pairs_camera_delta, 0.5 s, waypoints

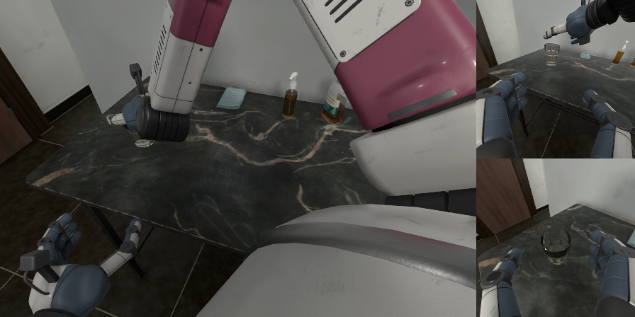R -239 -118 609, -50 -23 83, 83 -39 39, 113, tips 0 -67 145, 23 64 146, 0 64 147, -23 64 147. L -239 124 444, -5 -57 82, 100 -5 3, 95, tips 0 57 145, 23 -56 147, 0 -55 147, -23 -56 147. Camera 502, 0 -71 -71

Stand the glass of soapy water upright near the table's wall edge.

R: position x=+1 y=+6 z=+6 rotation rx=+0.7 ry=-0.5 rz=+0.5 grip=-1 thumb thumb_x=+0 thumb_y=+0 thumb_z=+0 index index_x=+0 index_y=+0 index_z=+0 middle middle_x=+0 middle_y=-1 middle_z=+0 ring ring_x=+0 ring_y=-1 ring_z=+0 | L: position x=+0 y=+8 z=+8 rotation rx=+0.6 ry=-0.7 rz=+0.7 grip=+1 thumb thumb_x=+0 thumb_y=+0 thumb_z=+0 index index_x=+0 index_y=+0 index_z=+0 middle middle_x=+0 middle_y=+0 middle_z=+0 ring ring_x=+0 ring_y=+0 ring_z=+0
